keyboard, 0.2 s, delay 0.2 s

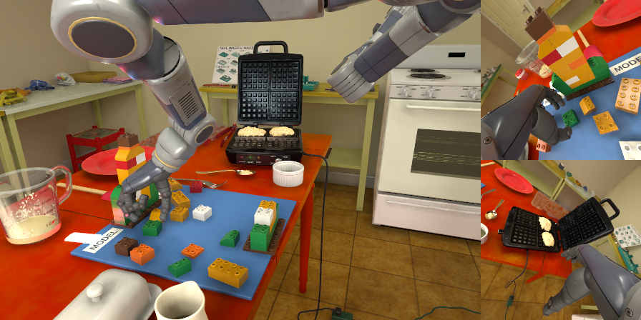R 356 175 1101, 0 100 0, -78 0 62, 96, tips 15 -12 123, 21 106 124, 4 106 125, -13 107 122, -28 104 102. L -202 360 637, 0 100 0, 99 0 -13, 44, tips 15 -17 124, 23 -76 125, 6 -76 125, -10 -40 66, -21 -39 60. Base. Camera 414, -1 35 94, 100 2 0

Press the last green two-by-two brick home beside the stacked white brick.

-
